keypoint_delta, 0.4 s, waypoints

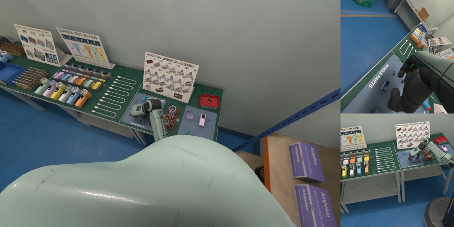R -211 796 427, 1 98 17, -98 -2 20, 19, tips 22 29 129, 23 83 130, 8 53 89, -13 48 79. Base. Head 19 60. Camera 1649, 0 87 50, 100 0 0

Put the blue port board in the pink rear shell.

R501535492502500500493499500t500499500i500500500m500500500r500500500 B500500500 E499500
